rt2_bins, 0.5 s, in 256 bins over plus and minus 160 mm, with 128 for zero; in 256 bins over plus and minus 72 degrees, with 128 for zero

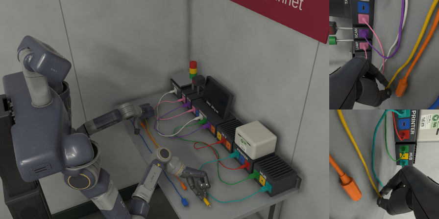R 513 -214 19, 2 -70 -71, 100 0 2, 0, tips 14 37 125, 16 54 126, 7 44 69, -10 41 61, -21 40 55. L 520 399 18, 10 70 -71, -99 13 -2, 0, tips 15 -36 124, 16 -54 125, 7 -44 69, -10 -41 61, -21 -40 55. Base. Camera 13 -1003 1091, 33 75 -57, 90 -43 -5

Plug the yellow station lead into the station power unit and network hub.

0 147 132 168 127 129 166 255 128 128 128 128 128 128 128 128 128 128 128 128 128 128 128 147 70 168 128 128 91 255 128 128 128 128 128 128 128 128 128 128 128 128 128 128 128 128 128 128
